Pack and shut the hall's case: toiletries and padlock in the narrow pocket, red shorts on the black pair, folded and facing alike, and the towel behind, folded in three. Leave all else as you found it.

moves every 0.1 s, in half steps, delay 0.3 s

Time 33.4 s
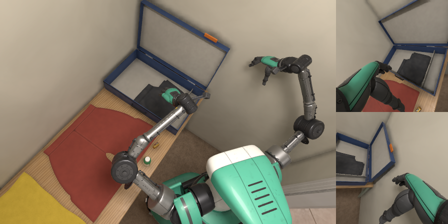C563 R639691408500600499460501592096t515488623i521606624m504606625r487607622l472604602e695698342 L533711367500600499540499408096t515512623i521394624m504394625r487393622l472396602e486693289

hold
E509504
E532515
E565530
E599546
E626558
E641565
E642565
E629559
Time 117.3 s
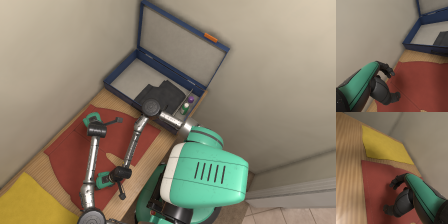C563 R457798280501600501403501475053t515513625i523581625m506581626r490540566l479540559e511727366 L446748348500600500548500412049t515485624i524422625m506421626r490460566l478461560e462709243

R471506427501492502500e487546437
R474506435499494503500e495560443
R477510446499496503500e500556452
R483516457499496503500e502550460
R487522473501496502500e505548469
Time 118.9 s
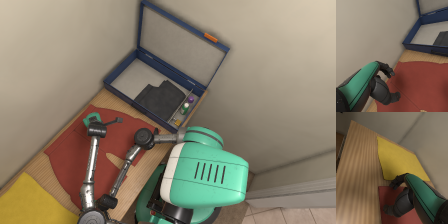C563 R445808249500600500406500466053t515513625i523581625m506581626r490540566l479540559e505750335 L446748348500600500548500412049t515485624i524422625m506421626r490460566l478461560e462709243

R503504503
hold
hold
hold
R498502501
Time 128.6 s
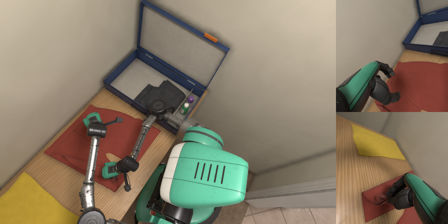C563 R465787293501600500401501486000t511537625i523547624m503549625r490543556l478542551e522748376 L446748348500600500548500412049t515485624i524422625m506421626r490460566l478461560e462709243

hold
hold
hold
hold
hold
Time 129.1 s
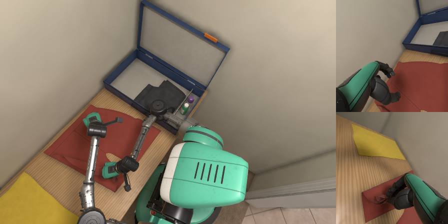C563 R465787293501600500401501486000t511537625i523547624m503549625r490543556l478542551e522748376 L446748348500600500548500412049t515485624i524422625m506421626r490460566l478461560e462709243

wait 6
R499498498 L499498498
R498498494501498502500 L496498495 B500500498
R498498492 L495500491500498500500 B500500495
R497500490500498500500 L494500487500496500500 B500500493
R498500488500496500500 L491500484500496500500 B500499491
R497500484500496500500 L488498481500496500500 B499499490
R496500482500496500500 L487500479500496500500 B499499488
R495498479500494500500 L486498477500494500500 B499500486
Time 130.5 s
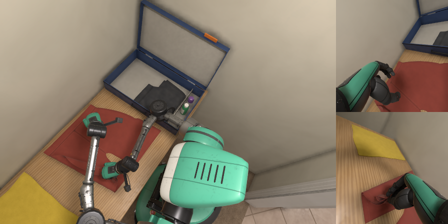C563 R464787293500600500401500486000t511537625i523547625m503549625r490543556l478542551e522748375 L446748348500600500548500412049t515485624i524422625m506421626r490460566l478461560e461709242

R496498476500492500500 L482498472500494500500 B500499484
R493500475500494500500 L481500471500494500500 B499499483
R495500474500494500500 L479500467500492500500 B499499482
R494500472500492500500e485494484 L479500467500492500500 B499499480
R494498468500490500500 L477498464500492500500 B500499479
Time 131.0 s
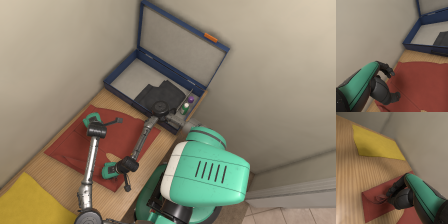C563 R464787293500600500401500485000t511537625i523547624m503549625r490543556l478542551e524748374 L446748348500600501548500412049t515485624i524422625m506421626r490460566l478461560e459710242

R493498468500492500500 L474500463500490500500e498492468 B499499478
R492500466498492501500 L473500459498490501500 B499499477
R492500464498490501500 L474498457500490500500 B499499476
R492498464500490500500 L475498457500492500500 B499499476
R491498464500490500500 L472500458499490498500 B499499475
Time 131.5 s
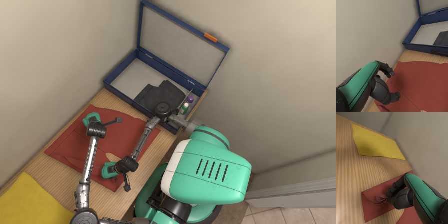C563 R464787293501600500401501486000t511537625i523547624m503549625r490543556l478542551e528747372 L446748348500600501549501413049t515485624i524422625m506421626r490460566l478461560e456710242

R492498463500490500500 L471500457497490499500 B499498475
R493500463500490500500 L472500456498490501500 B499498475
R493500463501490502500 L473500456500490500500 B499499475
R492498463501490502500 L473498455500490500500 B499499474
R490500461500490500500 L470500455500490500500e499498461 B499499474
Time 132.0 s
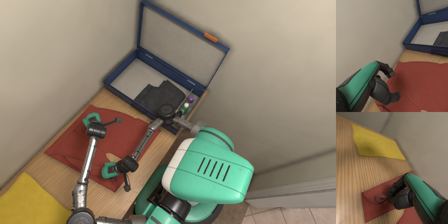C563 R464787293501600500401501485000t511537625i523547624m503549625r490543556l478542551e533748370 L445748348500600500548500412049t515485624i524422625m506421626r490460566l478461560e453710242

R492500462498490501500 L472498456500490500500 B499499475
R492500467498490501500 L474498457500490500500 B499499475
R492498467500490500500e483492480 L474498459500490500500 B499498476
R493498466500490500500e482490479 L475498462500490500500 B499498477
R493498468500492500500 L476498461498492501500 B499499478
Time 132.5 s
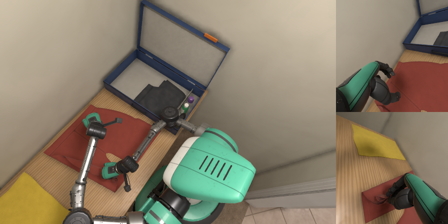C563 R464787293500600500401500485000t511537625i523547624m503549625r490543556l478542551e537748367 L446748348500600501548500412049t515485624i524422625m506421626r490460566l478461560e450711242

R494500469500492500500 L476500463497492500500 B499499478
R493500469500492500500 L477500465499492498500 B499499480
R493500472500492500500 L479500468500492500500 B499499481
R495498475500494500500 L481498472500494500500 B499499483
R494498478500494500500 L483498472500494500500 B499499484
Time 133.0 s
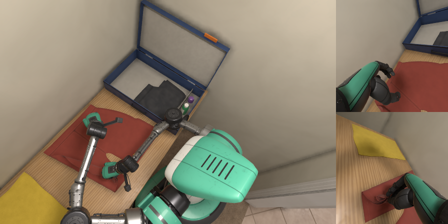C563 R464787293500600500401500485000t511537625i523547624m503549625r490543556l478542551e541747364 L446748348500600500548500412049t515485624i524422625m506421626r490460566l478461560e448712243

R495498480499494501500 L484500477500494500500 B500499486
R497500481499494501500 L485500478500494500500 B500500487
R496500484500496500500 L488500481 B500500489
R496500487 L490500484500496500500 B499500491
R499498487500498500500 L493498487 B499499493
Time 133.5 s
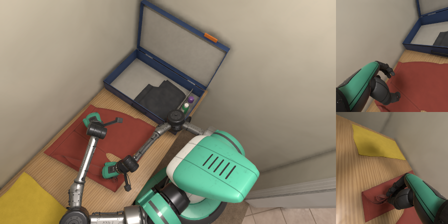C563 R464787293500600500401500485000t511537625i523547624m503549625r490543556l478542551e545747362 L446748348500600501548500412049t515485624i524422625m506421626r490460566l478461560e446713243

R500498492 L494498491 B499500494
R500498494500498500500 L497498494
R499500499 B500500498
hold
hold
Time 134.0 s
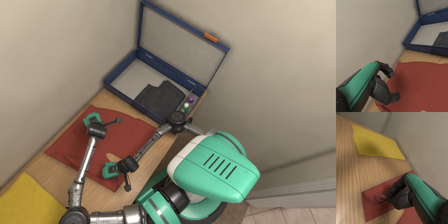C563 R465787293500600500401500486000t511537625i523547624m503549625r490543556l478542551e546747360 L446748348500600501548501412049t515485624i524422625m506421626r490460566l478461560e446714243

hold
hold
hold
hold
hold
hold
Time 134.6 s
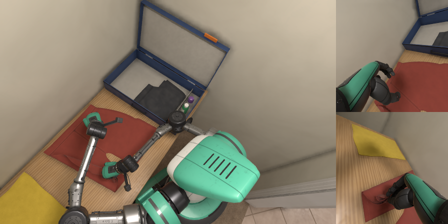C563 R465787293500600500401500486000t511537625i523547624m503549625r490543556l478542551e546747360 L446748348500600501548500412049t515485624i524422625m506421626r490460566l478461560e446714244

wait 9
L484506499500496500500
L465512499500492500500
L448520499500488500500
L436524499500486500500
L424530497500484500500
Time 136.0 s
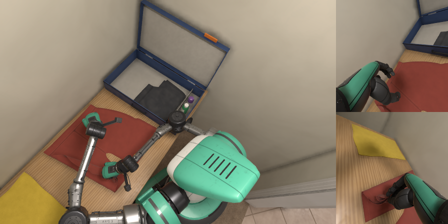C563 R465787293500600500401500486000t511537625i523547624m503549625r490543556l478542551e546747360 L444749348500600500549500413049t515485624i524422625m506421626r490460566l478461560e446714243

L415532497500482500500
L409534497500480500500
L407536497500478503500
L408540493500476503500e499506513
L415544486501476501500
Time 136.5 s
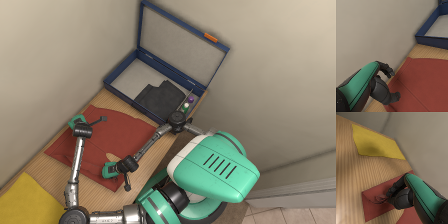C563 R464787293500600500401500486000t511537625i523547624m503549625r490543556l478542551e546747360 L425756348501600500561500420049t515485624i524422625m506421626r490460566l478461560e445717244

L424550475501472501500
L431558465500470500500
L435562458500468500500
L436566456500468500500
L438566455500466503500
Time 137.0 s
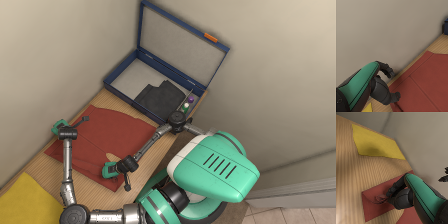C563 R464787293500600500401500486000t511537625i523547624m503549625r490543556l478542551e546747360 L403768344500600500577500436049t515485624i524422625m506421626r490460566l478461560e445720246

L439566456500466503500e500512503
L439566456500468500500
L440564458500470500500
L449564463500474500500
L459562476500480503500
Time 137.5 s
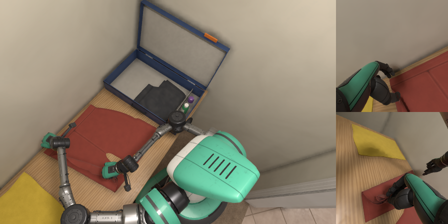C563 R464787293500600500401500486000t511537625i523547624m503549625r490543556l478542551e546747360 L387785332500600500592500461049t515485624i524422625m506421626r490460566l478461560e445725245

L472558489500488503500
L482554496
L487544501
L490534501
L496518501
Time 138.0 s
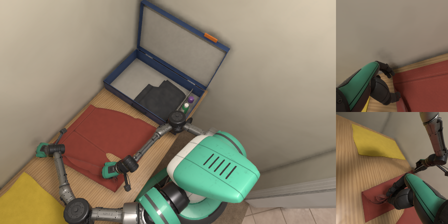C563 R464787293500600500401500486000t511537625i523547624m503549625r490543556l478542551e546746360 L376801326500600500598500478049t515485624i524422625m506421626r490460566l478461560e445731250

hold
L503498500500500500500
L501498499
hold
hold
hold
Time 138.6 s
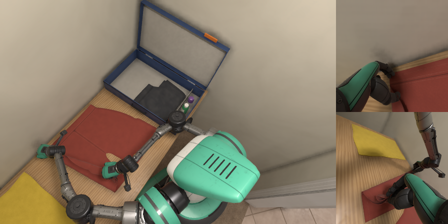C563 R464787293500600500401500486000t511537625i523547624m503549625r490543556l478542551e546746360 L374807326500600500598500478049t515485624i524422625m506421626r490460566l478461560e445734253

hold
L500500500
L500504500
L501506501
L500508503
L500510503
L500510500
L500506500
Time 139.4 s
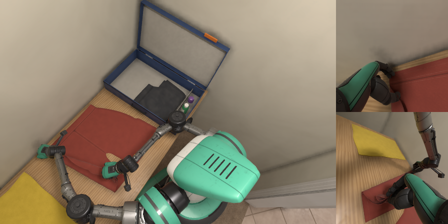C563 R464787293500600500401500486000t511537625i523547624m503549625r490543556l478542551e546746360 L374808326500600500598500478049t515485624i524422625m506421626r490460566l478461560e445735253

L500502500
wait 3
L501500499t500495500i500505500m500505500
R499500501e496486504
R497498503e494478506 L503500500t500495500i500505500m500505500e499494499
R497498503e496478504 L503502500t500495500i500505500m500506500e499492501
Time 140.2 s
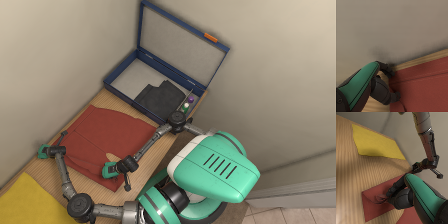C563 R464787293500600500401500486000t511537625i523547624m503549625r490543556l478542551e546746360 L374810326500600500598500478049t515485624i524422625m506422626r490460566l478461560e446736255

R497498503 L503500500i500505500
Lt500496500i500505500m500506500
R496500501 L504502499t500495500i500505500m500506500
Lt500495500i500506500m500506500
R496498501 Lt500495500i500506500m500506500
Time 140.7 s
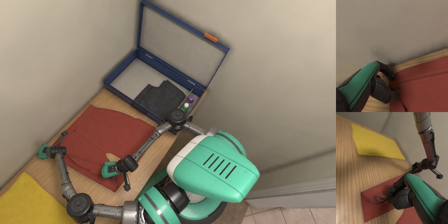C563 R464787294500600500401500486000t511537625i523547624m503549625r490543556l478542551e546743361 L375810326500600500598500478035t515479625i524429626m506429626r490460566l478461560e445735254

L503502500t500495500i500506500m500506500
R497500503 L504502499t500494500i500506500m500506500
L504502499t500494500i500507500m500506500
R497500503 Lt500493499i500507499m500506499
L503502500t499493499i500508499m500506499
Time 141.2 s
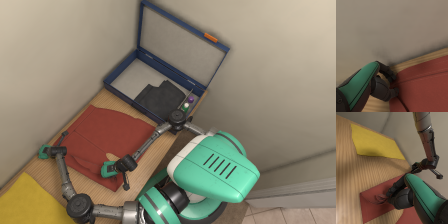C563 R463787294500600500401500486000t511537625i523547624m503549625r490543556l478542551e545743361 L375810326500600500598500478021t515473625i524436626m506438626r490460566l478461560e445735254

R496498501 Lt499493499i500508499m500506499
R496498501 L503502500m500505500
Lt500494499i499507499m500505500
Lt500498500i499507499m500506500
Lm500507499
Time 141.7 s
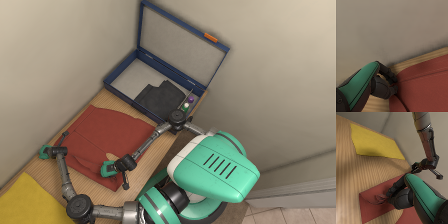C563 R462787294500600500401500486000t511537625i523547624m503549625r490543556l478542551e545743361 L376810326500600500598500478007t515467625i525445626m506446625r490460566l478461560e445734253

L501504499t501488497i498505498m499505497r500500499l501500499
Lt502477493i497508497m498509495r500500497l501500497
Lt503471490i496510496m498511494
Lt503472490m499511494r500500497
R500500500 Lr500500497l501499497
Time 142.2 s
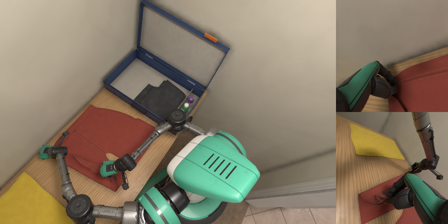C563 R462787295500600500401500486000t511537625i523547624m503549625r490543556l478542551e545743360 L376810326500600500598500478002t515468626i524452625m507450626r490460566l478461559e445734253

hold
Lr500500497
Lm498511494r500499497l500500498
Ll500500498
Lr500499497l500500498
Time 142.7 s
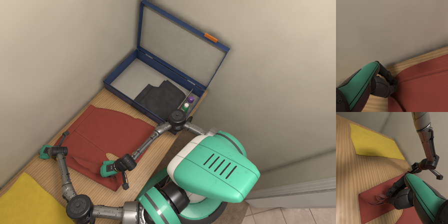C563 R462787295500600500401500486000t511537625i523547624m503549625r490543556l478542551e545743360 L376810326500600500598500478000t514466625i522452625m507451625r490460561l479460555e445734253

Ll500499498
R501500501 L500500500r500499498
R503498503500502500500 L501492501
R504494507 L504482504r499499499l500499499
R507492510500504500500 L507472507r499498499
R509490511500504500500 L510464510500502500500
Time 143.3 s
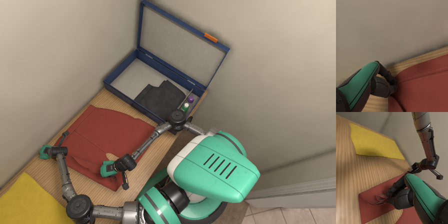C563 R462787295500600500401500486000t511537625i523547624m503549625r490543556l478542551e545743361 L376810326500600500598500478000t514466625i522452625m507451626r490459557l479459551e445734253

R511490511500504500500 L513464513
R511490511500504500500 L513464516500504500500
R510492513500506500500 L513468516500506500500
R509492511500506500500 L514470517500506500500
R509492511 L516472518500508500500
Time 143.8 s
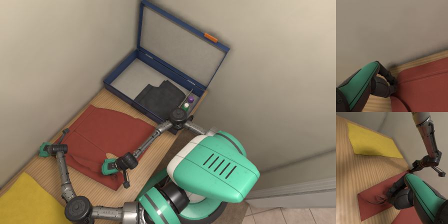C563 R464785297500600500401500489000t511537624i523547624m503549625r490543556l478542551e547742363 L378803328500600500597500477000t514466625i522452625m507451626r490457556l478458550e445732252

R509492508500504500500 L514474520500508500500
R507494507 L511480514500506500500
R506496506 L509486511500504500500
hold
hold
